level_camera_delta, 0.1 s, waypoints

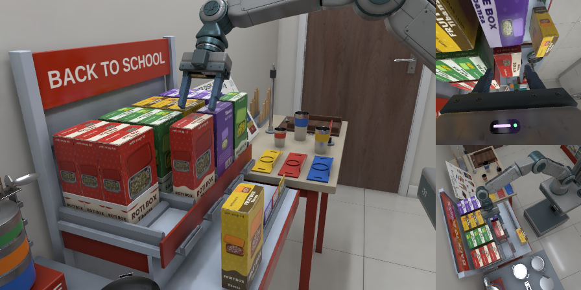R -50 180 742, -22 82 -53, 92 0 -39, 65. Base. Camera 478, -1 35 94, 100 2 0

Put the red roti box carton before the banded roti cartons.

R498508494500500500500 B499500500
